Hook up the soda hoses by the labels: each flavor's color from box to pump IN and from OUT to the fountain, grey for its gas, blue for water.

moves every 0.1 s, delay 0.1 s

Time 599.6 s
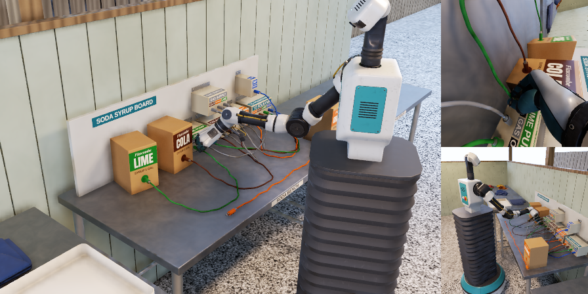C525 R480740753457576549437514424000t516536624i517554626m506543568r490540561l479540554e581686709

R501498499
R501497499m500500497r500501497l500500498
R501495499
R499495500
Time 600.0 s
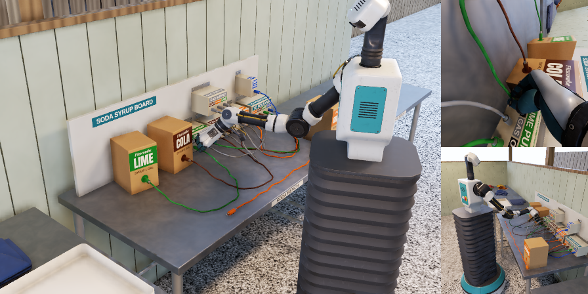C525 R480740753457576549437514424000t516536624i517554626m506543564r491541557l479540552e581686709

R498496502i502484494m500501499r499501499l500501499
R497496502
R496496503
R496496503
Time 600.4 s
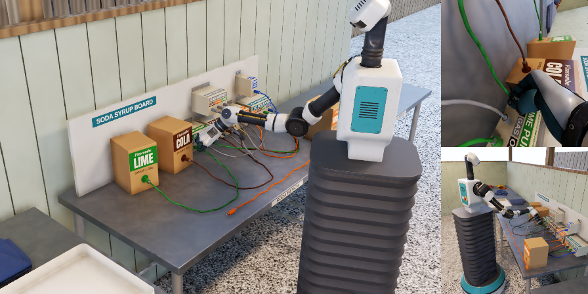C525 R479740753458577548437514423000t516536625i518554626m506544563r490542556l479541551e579685709

hold
hold
R495494502
R493493502
R492493503
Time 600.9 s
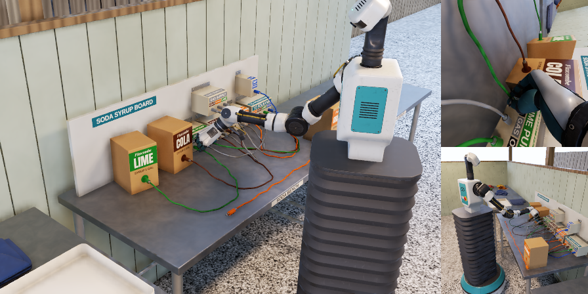C525 R479739753458577548437514423000t517536625i518554626m506544563r490542556l478541551e579685709

R492494505
R491495507
R490495509
R490495509
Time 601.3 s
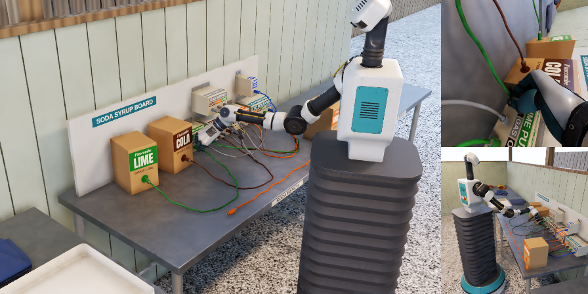C525 R478739754458577548437514423000t518536625i518554626m506544563r490542556l478541551e576683709

R491494508
R491493507
hold
hold
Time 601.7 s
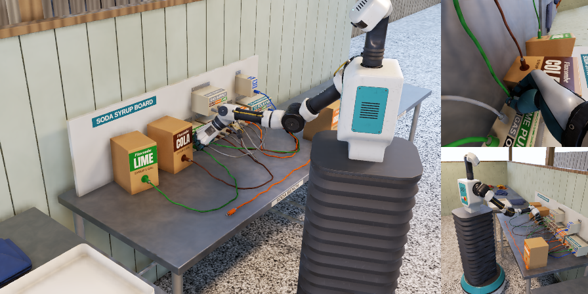C525 R477739755458577548437514423000t521536625i518554626m506544563r490542556l478541551e575682710

R498497502t496515495m500501499r500501500l500501500
R502498499t495504498i499496498m500500502r500500501l500500501
R502499499t495483501i498519501m500500506r500499506l501499505
R501498499t495468500i497535500m500499510l501498505
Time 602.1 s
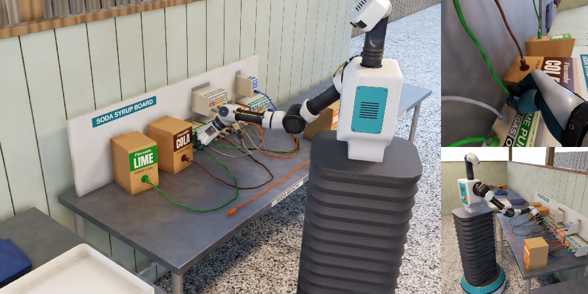C525 R477739754457576549437514423000t519535624i517555626m506545564r490542557l478541552e578684709

R502493497t497467500i498537499m500499508r500499504l501498506
R505488495t499479499i499522498r500500502l500499504
R508483493t500488499m500500502r500500502l500500502
R510479490t500497499i499506498r500500502l500500502
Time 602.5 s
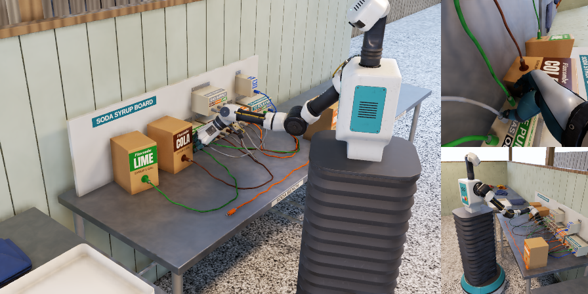C525 R479736754457576549437514424048t515503625i515588626m506543573r490541563l479539558e581686709

R514477486i499506499r500500502
R518476486t500501500i500502500r500500502
R518475486i500499500
R517475488500501500500
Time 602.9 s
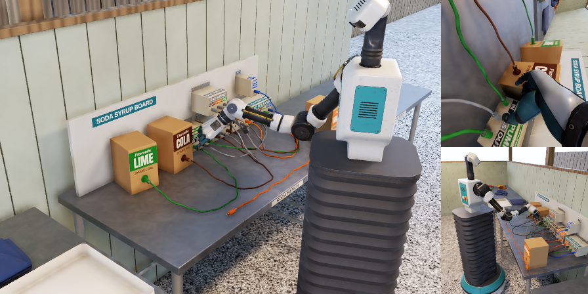C525 R485727749457576549437514424052t515502624i515594625m506544574r490541565l478539560e590692708

R515477489497506502500i500498500
R514480490493512505500
R515482491491515506500
R516483492490515506500
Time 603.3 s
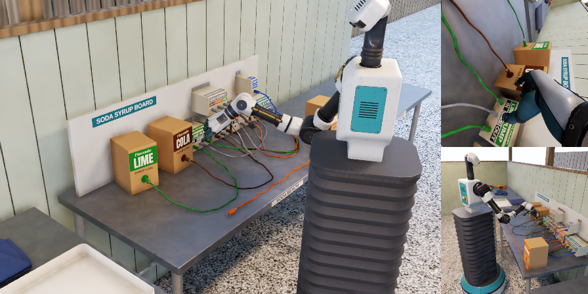C525 R490719745459577549430508429050t515502624i515591625m506544574r490541565l479539560e595695708

R517484493491515507500
R518485493491515507500
R519486493491515506500
R520487494491515506500
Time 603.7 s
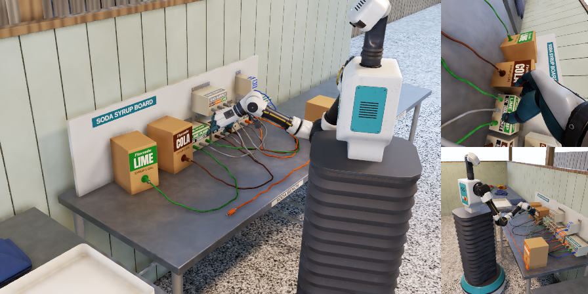C525 R499712742462580547415490449050t515502624i515591625m506544574r490541565l479539560e608699707

R521489495491515506500
R521491496491515506500
R521492497491515506500
R522493497491515506500
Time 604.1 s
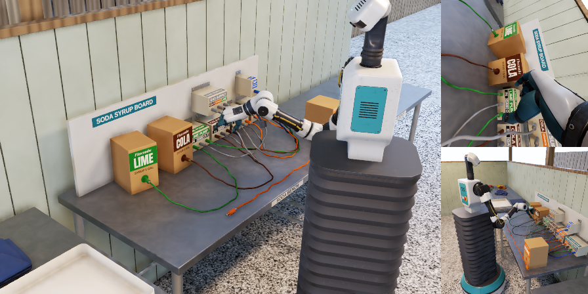C525 R508708740465583543407476471050t515502624i515591625m506544574r490541565l479539560e618701705

R523494498491515506500
R523496499491515506500
R522497499491515506500
R523497499491515506500
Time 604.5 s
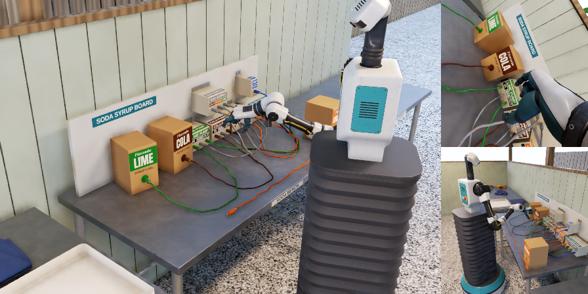C525 R518707740466586539406465496050t515502624i515591625m506544574r490541565l479539560e629701704

R523498499491516506500
R523499499491516506500
R522500499491515506500
R523500500491515506500
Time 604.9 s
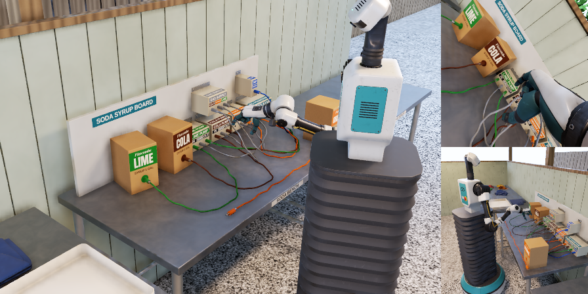C525 R528707739467588535412458523050t515502624i515591625m506544574r490541565l479539560e640701702

R523501500491515506500
R523502500491515506500
R522503500491515506500
R522504500491515506500
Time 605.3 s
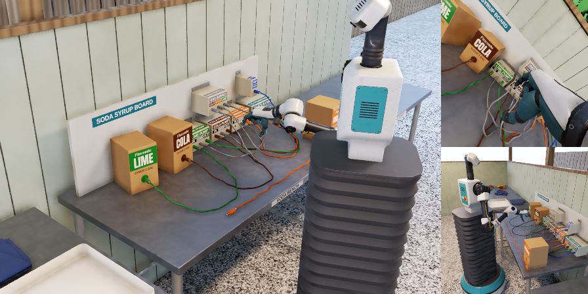C525 R538708740466589530424455547050t515502624i515591625m506544574r490541565l479539560e649698701

R522505501491515506500
R522505501491515506500
R522506501491516506500
R521507500491515506500
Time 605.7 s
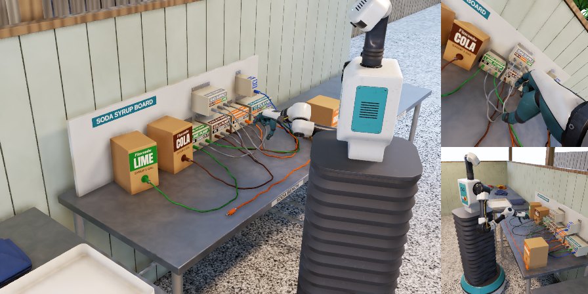C525 R548710740464589526441456568050t515502624i515591625m506544574r490541565l479539560e658695699

R521507500491515506500
R521507501491515505500
R521507501491515505500
R522508501491515506500
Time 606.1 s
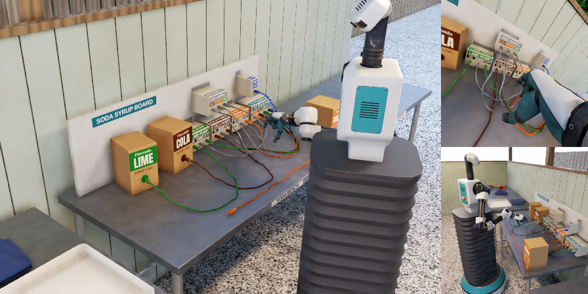C525 R556713740462589523459461583050t515502624i515591625m506544574r490541565l479539560e663693698

R522508501491515506500
R521507501491515506500
R521507500491516506500
R521508500491515506500
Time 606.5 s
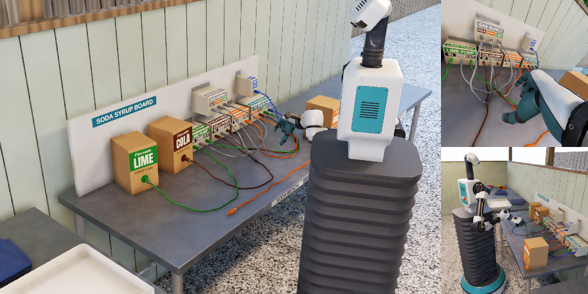C525 R566717741458589520482471594050t515502624i515591625m506544574r490541565l479539560e670689698

R522508501491515506500
R522508501491515505500
R522508501491515505500
R521507500491515506500
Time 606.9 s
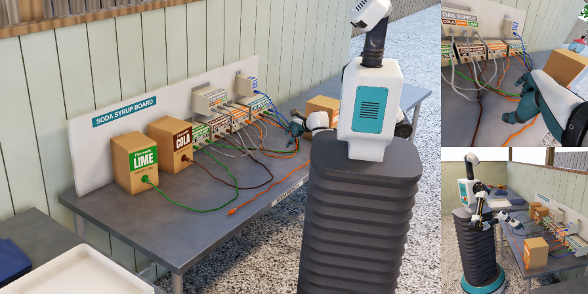C525 R577721742454587517509485598050t515502624i515591625m506544574r490541565l479539560e677682700

R521507500491515506500
R520507500491514505500
R512504500494509503500
hold
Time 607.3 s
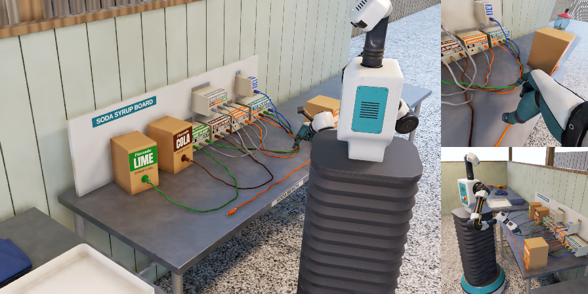C525 R586724742450585516530499595050t515502624i515591625m506544574r490541565l479539560e682676704

hold
hold
hold
hold
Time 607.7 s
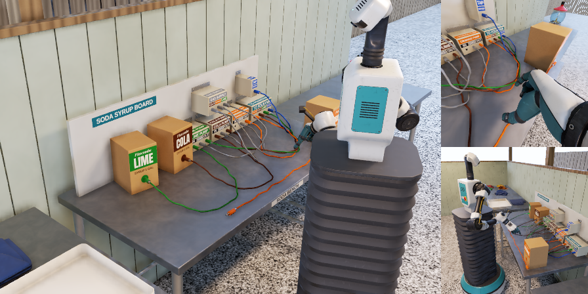C525 R586724742450585516531500595050t515502624i515591625m506544574r490541565l479539560e682676704

R497500499
hold
R497499499
hold
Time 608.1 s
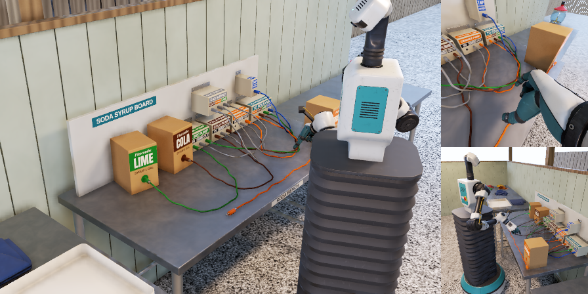C525 R586724742450585516531500595050t515502624i515591625m506544574r490541565l479539560e681677704

hold
hold
B499497496
B496491488
B493485479
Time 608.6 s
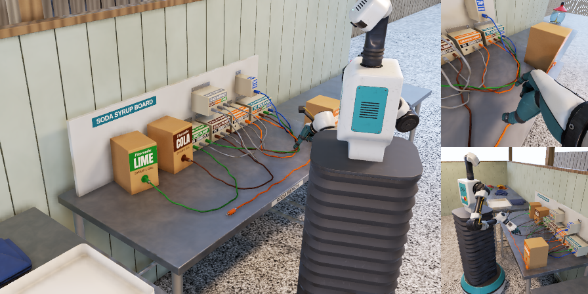C525 R588724744450585517533500595050t515502624i515591625m506544574r490541565l479539560e683677704

B490479472
B488473465
B486469458
B485466454
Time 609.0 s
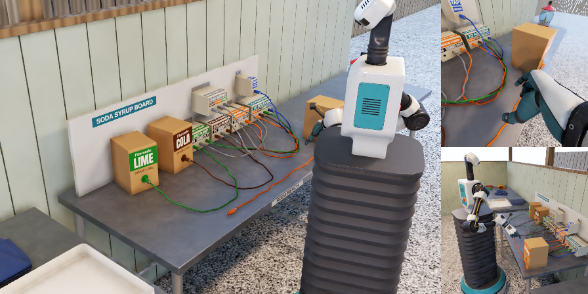C525 R604724754452585521540500591050t515502624i515591625m506544574r490541565l479539560e693676707

B483465452
B483465452
B484466454
B485468457
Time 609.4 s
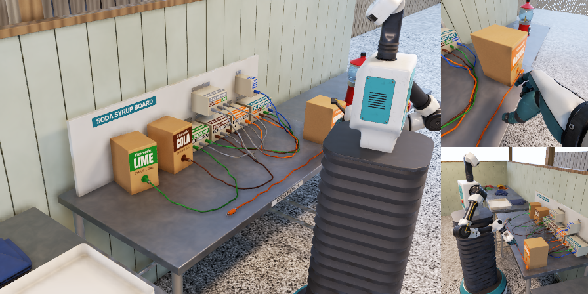C525 R637724769456585529555500584050t515502624i515591625m506544574r490541565l479539560e718677707

B487471461
B489475466
B491481475
B494488483
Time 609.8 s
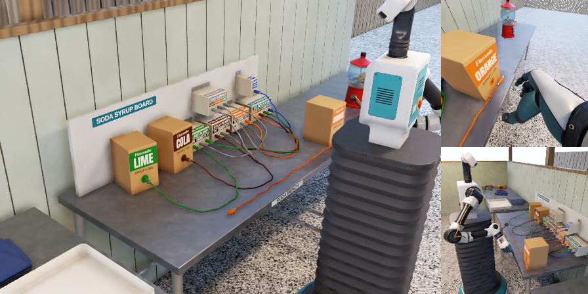C525 R658724776459585533563500578050t515502624i515591625m506544574r490541565l479539560e733677705

B498494492
hold
hold
hold
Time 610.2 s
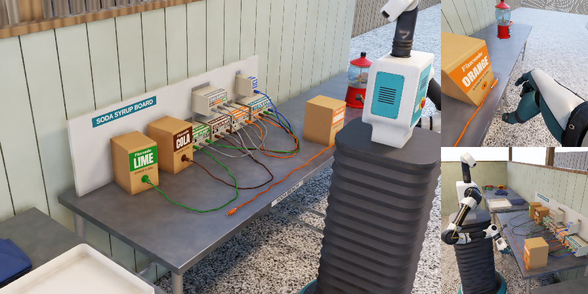C525 R661724776459585534564500577050t515502624i515591625m506544574r490541565l479539560e734678704

hold
hold
hold
hold
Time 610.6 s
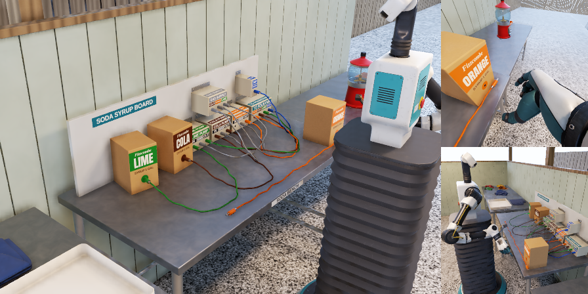C525 R661724777459585534564500577050t515502624i515591625m506544574r490541565l479539560e735677705

hold
R489509514
R482520529
R478525536
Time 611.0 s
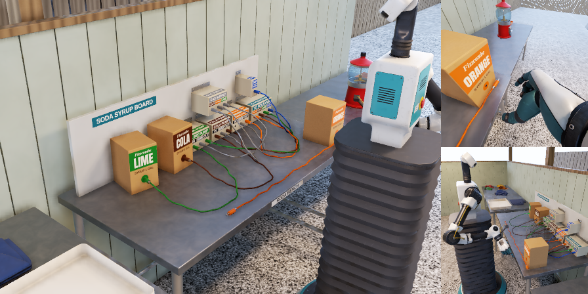C525 R658729782459585534564500577050t515502624i515591625m506544574r490541565l479539560e730682708

R478525534
R481521526
R484517519
R487513512
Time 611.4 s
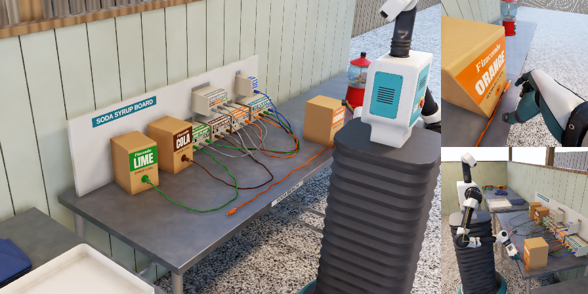C525 R651738794459585534564500577050t515502624i515591625m506544574r490541566l479539560e720690712

R490511508
R494505504
R497501501
hold
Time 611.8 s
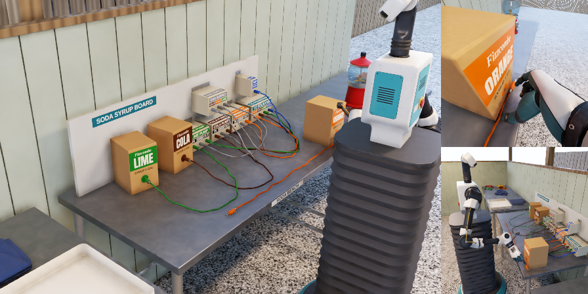C525 R647742797459585534564500577050t515502624i515591625m506544574r490541566l479539560e714694712

hold
hold
hold
R500499500
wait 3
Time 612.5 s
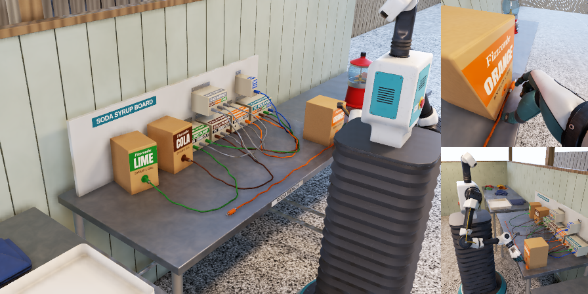C525 R648742797459585534564500577050t515502624i515591625m506544574r490541566l479539560e714694712

R496498503501502500500
R494497505500504500500
R493498506
R494498505500502499500
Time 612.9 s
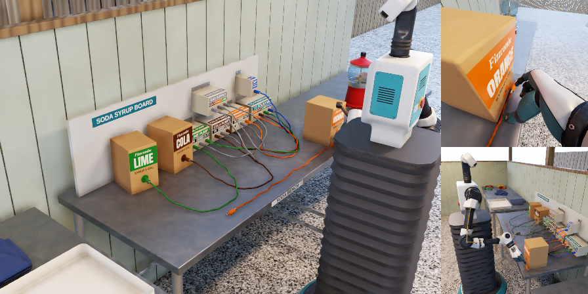C525 R646741798460585535567500574050t515502624i515591625m506544574r490541566l479539560e711696713

R495498504
R495498504
R493499505
R490499506
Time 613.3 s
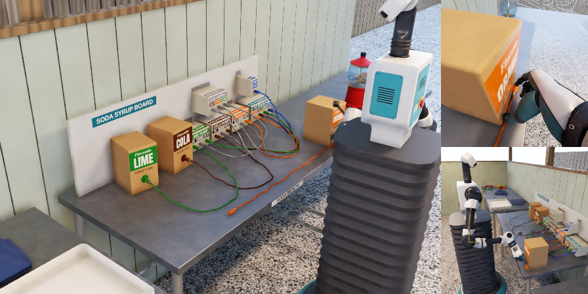C525 R645741800462585536568500574050t513502624i515591625m506544574r490541566l479539560e708697714

R487499507
R484499509t507500501
R480499512501499501500t510500501i503499501
R475500514t513500501i504499501
